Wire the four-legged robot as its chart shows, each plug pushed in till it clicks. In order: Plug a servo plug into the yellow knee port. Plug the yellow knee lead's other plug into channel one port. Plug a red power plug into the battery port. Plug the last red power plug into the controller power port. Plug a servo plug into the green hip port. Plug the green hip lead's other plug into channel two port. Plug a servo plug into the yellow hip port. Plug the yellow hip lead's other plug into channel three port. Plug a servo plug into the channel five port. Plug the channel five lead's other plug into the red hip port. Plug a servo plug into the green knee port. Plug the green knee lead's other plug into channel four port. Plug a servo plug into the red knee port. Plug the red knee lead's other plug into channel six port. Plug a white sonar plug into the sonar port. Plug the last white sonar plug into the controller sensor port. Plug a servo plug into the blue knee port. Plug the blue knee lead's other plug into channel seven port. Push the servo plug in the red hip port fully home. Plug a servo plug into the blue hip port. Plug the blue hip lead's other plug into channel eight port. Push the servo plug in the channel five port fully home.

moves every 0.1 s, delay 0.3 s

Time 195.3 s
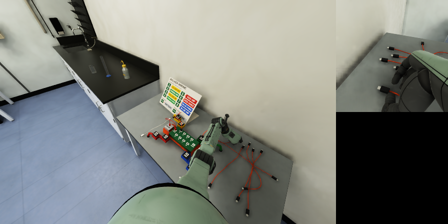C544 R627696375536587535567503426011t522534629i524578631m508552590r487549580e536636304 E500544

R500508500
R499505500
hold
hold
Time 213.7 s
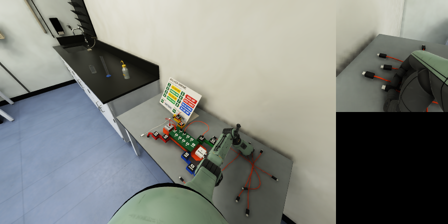C544 R642702356536587535566502425000t522542628i525569630m508552586r487549576e541641294 E500544

Rm500500496r500501497
hold
Rm500501497r500501497
hold
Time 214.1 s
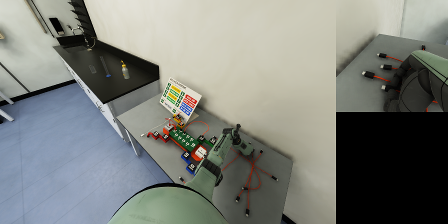C544 R642702356536587535566502425000t522542628i525569631m508552581r487549572e541641293 E500544

R500499500
R499489500t501509496m500501499r500502498
R497477498t501507497i501492496m500501499
R491471492t501504499i501495498m500501499
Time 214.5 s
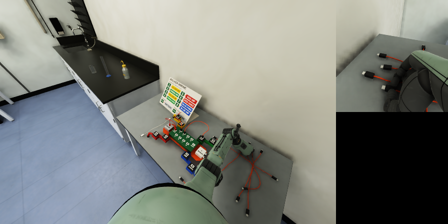C544 R642702356536587535566502425000t522542628i525569631m508553577r487550569e541641293 E500544

R485470486t501505498i501494497
R482470483t501506498i501493497
R479470480t501507497
R476470478t501508497i502492496
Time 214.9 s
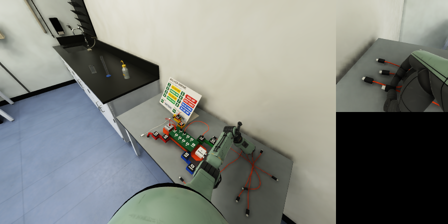C544 R639694354536587535566503425000t522542628i524569631m508554576r487552567e538645291 E500544

R475469476t501508496
R472467473
R469465471
R467463469
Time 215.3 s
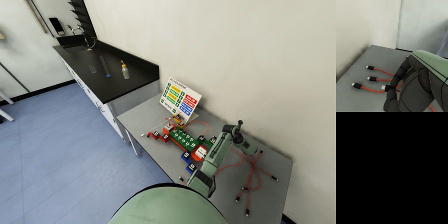C544 R630681346536586535566503425000t522542628i524569631m508554576r487552567e531653283 E500544

R465461468499500500500
R463461469500499498500
R461461470501498495500
R459460471501496491500
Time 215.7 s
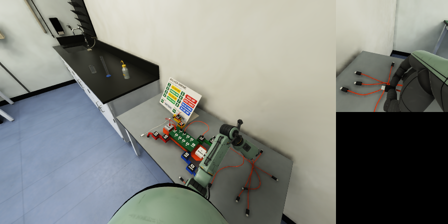C544 R617665333536586535566503425000t522542628i525569631m508554576r487552567e524658276 E500544

R458460474500495487500
R457459478500496484500
R457459484499498483500
R459458491497501484500
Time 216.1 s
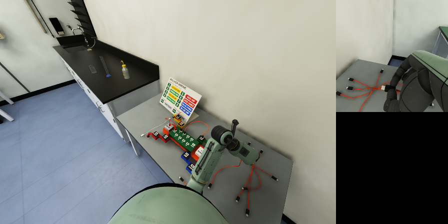C544 R599647320542582538569498428000t522542628i525569631m508554576r487552567e515663269 E500544

R461456498495503485500
R463452504494505488500
R465447510493507491500
R469445515493507494500
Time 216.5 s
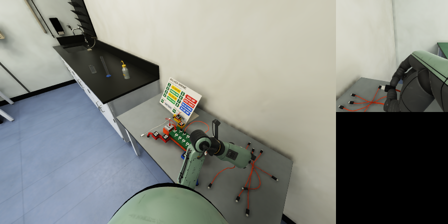C544 R581628313560571538569479430000t522542628i525569631m508554576r487552567e504666264 E500544

R475448517493504497500
R480451517493502500500
R485451517493499502500
R488451518492497503500
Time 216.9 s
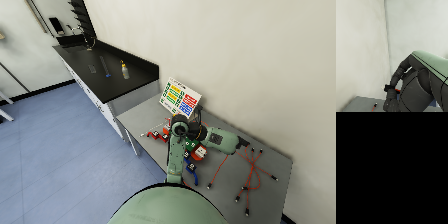C544 R566605316572564525558463428000t522542628i525569631m508554576r487552567e500660283 E500544

R489453518492495503500
R489452520491493504500
R489451521491491504500
R488447524490489503500t502506498
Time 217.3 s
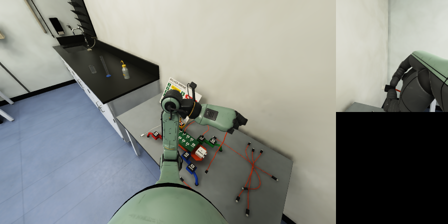C544 R559584323570569518560456433000t522542628i525569631m508554576r487552567e497644309 E500544

R485443530488485501500t502507497
R481443535488481499500
R479449538488478497500
R477458541489476496500
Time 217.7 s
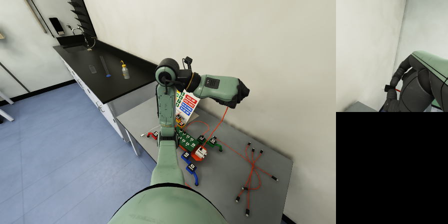C544 R554562333564576516570452448000t522542628i525569631m508554576r487552567e494621328 E500544

R475470544489473496500
R472482547489471496500
R468494549488471497500
R463502550487471497500
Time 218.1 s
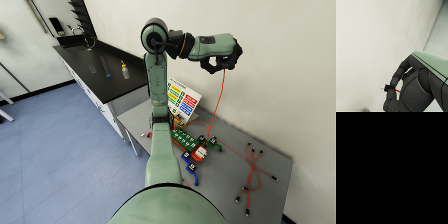C544 R545540349560578520580443482000t523542628i525569631m508554576r487552567e486600337 E500544

R459507550487471496500
R456511549486472495500
R453513546485473495500
R449515543484474494500
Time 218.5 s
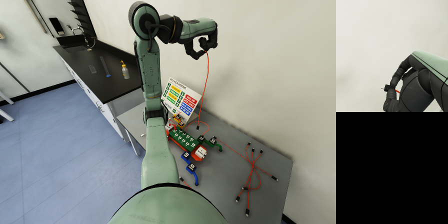C544 R531535371553580528575440529000t523542628i525569631m508554576r487552567e480593339 E500544

R446517540484475493500
R443519537484475492500
R441520534483476492500
R439521530484477491500
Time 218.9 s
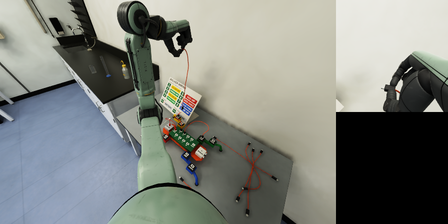C544 R510540392549583528551447568000t523542628i525569631m508554576r487552567e473592338 E500544

R438522526488477489500
R436523523492477487500
R435524521495477486500
R437524519498478485500
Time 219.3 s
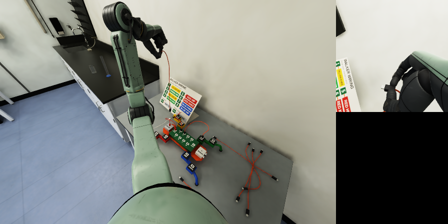C544 R485548407551583523516465592000t523542628i525569631m508554576r487552567e464589336 E500544

R440526517499479485500
R445530514500481486500
R451536512500481486500
R457545510501482486500
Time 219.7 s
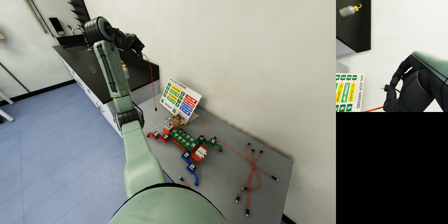C544 R458556417560573534477475594000t523542628i525569631m508554576r487552567e452593330 E500544

R464555508502484487500
R472563506502485489500
R481569504501487490500
R493567501501491493500
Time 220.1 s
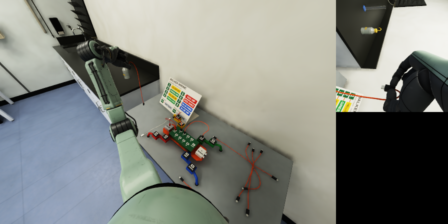C544 R436570423563559550448484584000t523542628i525569631m508554576r487552567e446604323 E500544

R506558498501495497500
R517544496t501506497
R524529495t501505498i500494497
R530517494t501503499i500496498
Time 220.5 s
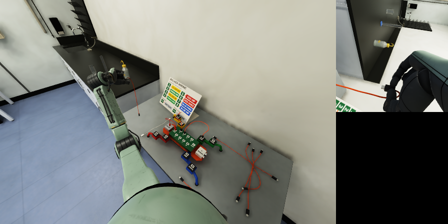C544 R427598426561548563432492573000t523542628i525569631m508554576r487552567e449623313 E500544

R535510493m500500501r500500501
R541507492r500499501
R547505491
R552504490t500505498i501495497
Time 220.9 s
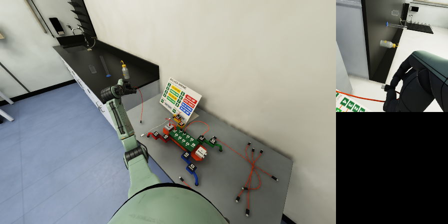C544 R437612424560547564430492571001t523542629i524569631m508554576r487552567e458636307 E500544

R555504490t500506498i501494497
R555507491t500507497m500500499r500501500
R555511491t501507497i501493496
R553517490r500501499
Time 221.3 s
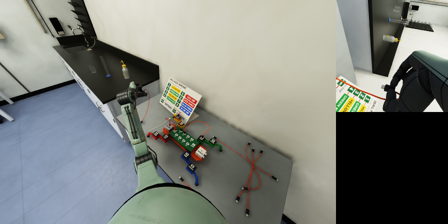C544 R457614419560547564430492571001t523542629i525569631m508554577r487551568e469644304 E500544

R549525490t501504499i501496498
R545532490m500500501r500499500
R542537490r500499501
R541539491t500504498
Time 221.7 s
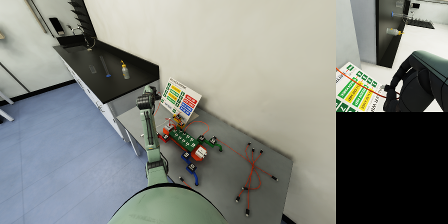C544 R481619415560547564430492571001t523542629i524569631m508554576r487552568e482651298 E500544

R540540491m500499501
R539540491
R537538491
R534536492
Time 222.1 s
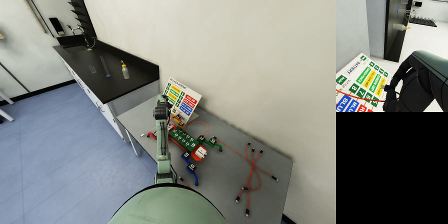C544 R500635410560548564430492571001t523542629i525569631m508554577r487551568e492659286 E500544

R530534493
R524531494
R517530496
R509529497
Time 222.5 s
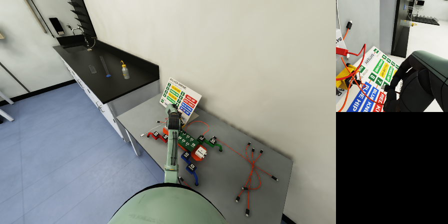C544 R517652407560548564430492571000t523542629i525569631m508553577r487551568e498664275 E500544

R502525499
R498519500
hold
hold
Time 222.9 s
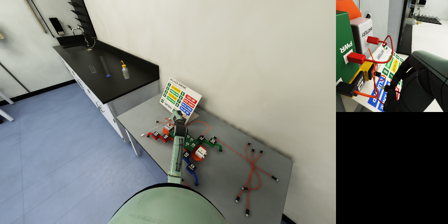C544 R524665404560548564430492571000t523542629i525569631m508553577r487551568e499666268 E500544

R500500500
hold
R502503500
R506508498502501500500
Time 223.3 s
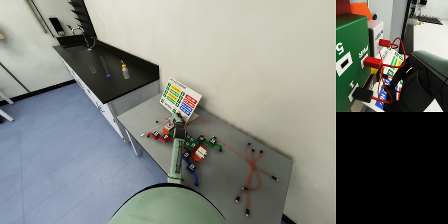C544 R524670404561547564430492571000t523542629i525569631m508553577r487551568e499666267 E500544

R507511497
R504509498
R501506500r500500501
R500505500
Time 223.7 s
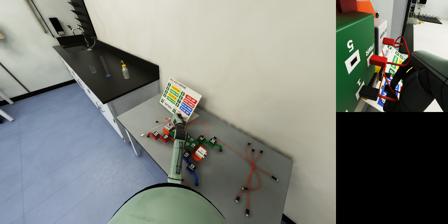C544 R526673404561546564431491572000t523542629i525569631m508553577r487551568e499666266 E500544

R500504500
R500503500
R500503500t501505498i501495498r500500499
R500503500t501506497i501494497m500501499
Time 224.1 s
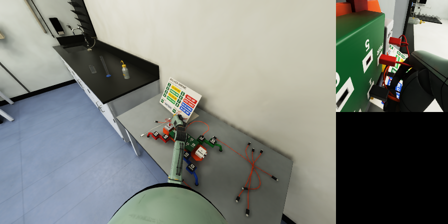C544 R526675404561546564431491572000t522542629i525569631m508553577r487551569e499667264 E500544

R500503500t501507497i501493497
Rt501508497i501492496
Rm500500499
Rr500501499
